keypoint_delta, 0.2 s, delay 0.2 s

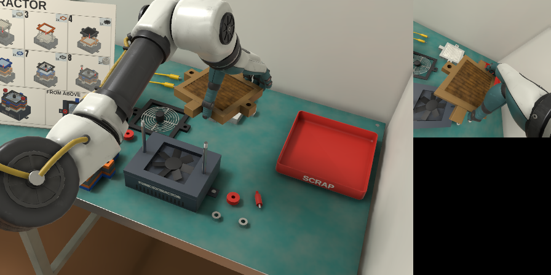R 70 500 641, -1 100 0, 65 0 76, 96, tips 16 -15 121, 21 115 119, 3 114 120, -13 114 118, -28 108 100. Base. Camera 733, 4 69 73, 100 -6 0

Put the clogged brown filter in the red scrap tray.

R542475487479501528527500471t499530504i499478506m500490502r501493502l500500500 B500500500
